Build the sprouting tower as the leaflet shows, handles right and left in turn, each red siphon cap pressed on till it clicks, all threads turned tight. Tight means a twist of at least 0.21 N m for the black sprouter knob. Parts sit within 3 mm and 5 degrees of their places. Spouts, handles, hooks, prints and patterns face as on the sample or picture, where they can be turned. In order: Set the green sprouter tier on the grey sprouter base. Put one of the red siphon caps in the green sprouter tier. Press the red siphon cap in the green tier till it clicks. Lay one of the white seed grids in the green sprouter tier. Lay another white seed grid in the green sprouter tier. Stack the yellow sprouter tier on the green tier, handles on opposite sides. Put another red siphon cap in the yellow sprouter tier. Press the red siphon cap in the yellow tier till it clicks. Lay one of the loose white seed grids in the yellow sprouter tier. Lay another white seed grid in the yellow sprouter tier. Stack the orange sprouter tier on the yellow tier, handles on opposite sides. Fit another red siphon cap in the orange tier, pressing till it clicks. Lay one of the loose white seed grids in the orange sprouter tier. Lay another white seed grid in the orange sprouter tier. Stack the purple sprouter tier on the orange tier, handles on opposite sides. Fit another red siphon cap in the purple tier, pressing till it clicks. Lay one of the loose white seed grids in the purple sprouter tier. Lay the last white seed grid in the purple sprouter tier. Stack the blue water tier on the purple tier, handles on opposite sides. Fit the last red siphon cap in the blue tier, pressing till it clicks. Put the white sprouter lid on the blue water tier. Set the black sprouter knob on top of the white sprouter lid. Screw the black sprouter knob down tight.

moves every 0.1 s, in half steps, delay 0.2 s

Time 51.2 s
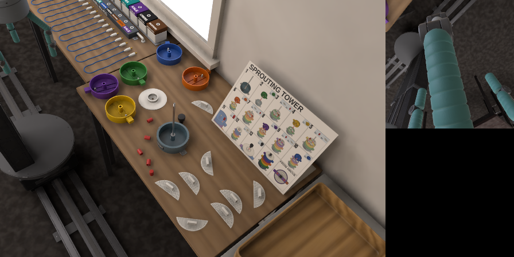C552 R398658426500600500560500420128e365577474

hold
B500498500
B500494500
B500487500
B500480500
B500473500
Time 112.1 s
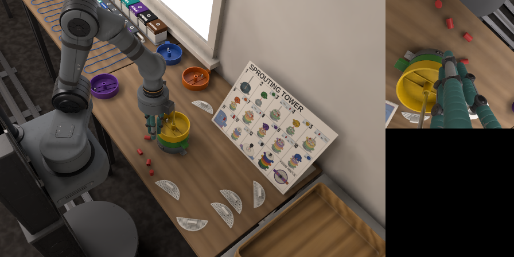C552 R484741423500600490412495454020e442623427

R484570464488500500500
R490548478492500500500
R496524490
R498508498
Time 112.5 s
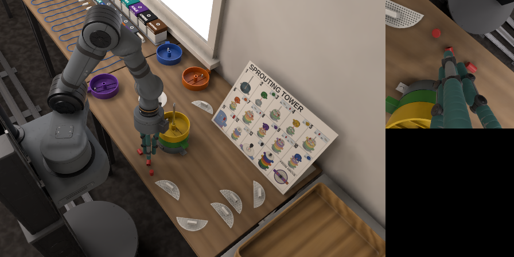C552 R480757413498598481412490455020e454631427

hold
R500500500
R500502498498500500508
R500516496
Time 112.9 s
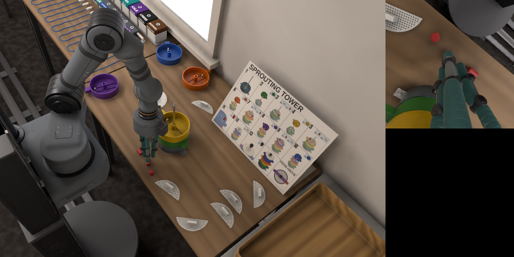C552 R479759413499598480412489455020e456633427

R498532492
R500536492
R500530492
R500518496
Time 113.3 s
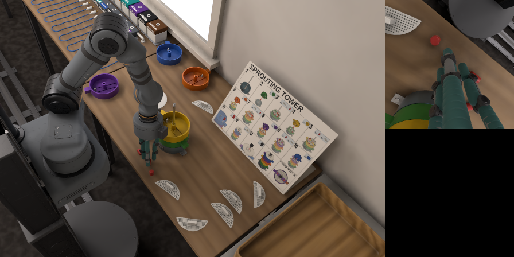C552 R479764411498598479411489455028e458635427

hold
hold
hold
R500500500500498498490
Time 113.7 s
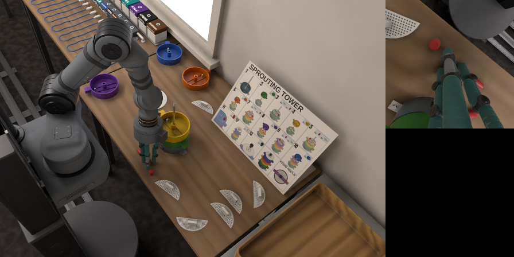C552 R479767411499598479411489455028e460639426

R500500500500498498489
R500500500500500500500
hold
hold
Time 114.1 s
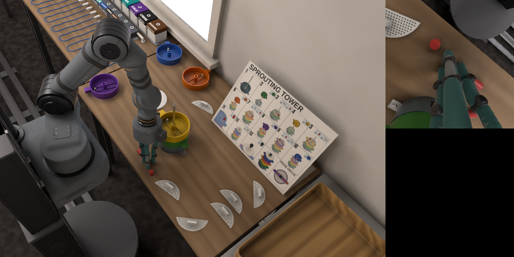C552 R479767411500598479412490454020e459639426

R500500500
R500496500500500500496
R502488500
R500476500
